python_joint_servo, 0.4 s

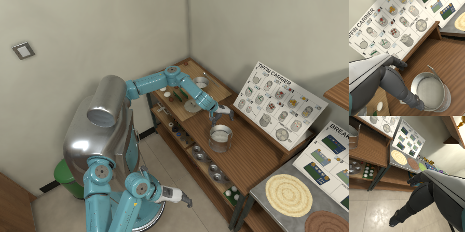R joints 63 74 -15 140 80 -102 53, 401 -313 1052, 0 0 -100, 100 0 0, 96, tips 15 -12 123, 21 106 124, 4 106 125. L joints 103 30 -86 89 55 -89 83, 636 168 963, 1 -3 -100, -91 -42 1, 96, tips 15 12 123, 24 -106 124, 6 -106 125. Torso joints 227. Base. Camera 496 -633 1947, -10 65 -75, 99 5 -9
right.servo_j([1.106, 1.300, -0.265, 2.441, 1.403, -1.774, 0.925])
right.gripper.move(0.096)
right.move_thumb(0.015, -0.012, 0.123)
right.move_index(0.021, 0.106, 0.124)
right.move_middle(0.004, 0.106, 0.125)
left.servo_j([1.800, 0.523, -1.506, 1.552, 0.962, -1.548, 1.455])
left.gripper.move(0.096)
left.move_thumb(0.015, 0.012, 0.123)
left.move_index(0.024, -0.106, 0.124)
left.move_middle(0.006, -0.106, 0.125)
torso.move(0.227)
base.move(0.000, 0.000, 0.000)

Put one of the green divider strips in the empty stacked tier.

right.servo_j([1.110, 1.299, -0.264, 2.441, 1.405, -1.777, 0.925])
left.servo_j([1.821, 0.756, -1.511, 1.771, 0.989, -1.562, 1.461])
left.gripper.move(0.063)
left.move_thumb(0.016, -0.012, 0.124)
left.move_index(0.024, -0.087, 0.125)
left.move_middle(0.006, -0.088, 0.125)
